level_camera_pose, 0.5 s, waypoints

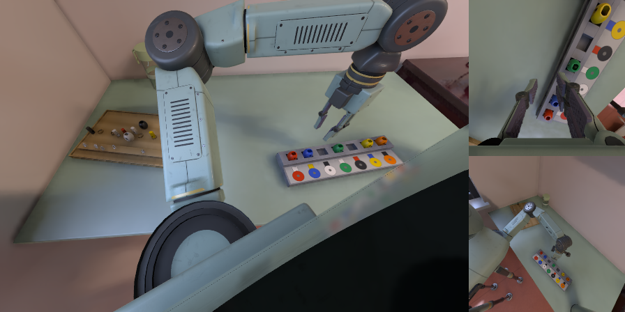R 264 336 313, 1 100 1, 53 0 -85, 34. Base. Head -27 57. Camera 428, 0 84 54, 100 0 0
R566584328501600501553500415034 B500500500 E500500

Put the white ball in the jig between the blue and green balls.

R515584330500600501578501437034
